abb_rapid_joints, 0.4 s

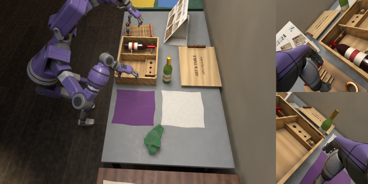R joints 92 62 -28 119 65 -98 38, 515 -290 151, 0 0 -100, 100 0 0, 96, tips 15 -12 123, 21 106 124, 4 106 125, -13 107 122. L joints 138 49 -83 86 89 -77 10, 611 219 173, -8 10 -99, -88 46 11, 61, tips 15 -9 124, 21 -85 125, 4 -85 125, -13 -86 122. Torso joints 293. Base. Camera 541 -1133 1202, 2 56 -83, 99 -10 -4
T_ROB_R: MoveAbsJ [92.5,62.3,-27.7,118.8,65.0,-98.2,38.5], vmax, fine, tool0;
T_ROB_R: g_MoveTo 96.0;
T_ROB_R: Set_thumb [14.9,-12.0,123.1];
T_ROB_R: Set_index [21.1,105.6,124.2];
T_ROB_R: Set_middle [3.9,106.3,125.3];
T_ROB_R: Set_ring [-12.6,106.7,121.6];
T_ROB_L: MoveAbsJ [137.5,49.1,-83.2,86.3,89.1,-77.4,9.9], vmax, fine, tool0;
T_ROB_L: g_MoveTo 61.3;
T_ROB_L: Set_thumb [15.2,-8.7,123.8];
T_ROB_L: Set_index [20.7,-84.8,125.4];
T_ROB_L: Set_middle [4.0,-85.3,125.3];
T_ROB_L: Set_ring [-12.6,-86.4,122.1];
Set_torso [292.8];
Set_base [0.0,0.0,0.0];

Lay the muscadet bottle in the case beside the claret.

T_ROB_R: MoveAbsJ [93.0,62.2,-27.7,118.7,65.2,-98.6,38.5], vmax, fine, tool0;
T_ROB_L: MoveAbsJ [138.4,55.2,-84.9,92.6,82.2,-72.7,23.7], vmax, fine, tool0;
T_ROB_L: g_MoveTo 61.0;
T_ROB_L: Set_thumb [15.1,-9.0,124.1];
T_ROB_L: Set_index [20.7,-84.5,125.4];
T_ROB_L: Set_middle [4.0,-85.6,124.7];
T_ROB_L: Set_ring [-12.6,-85.8,122.1];
Set_torso [290.3];
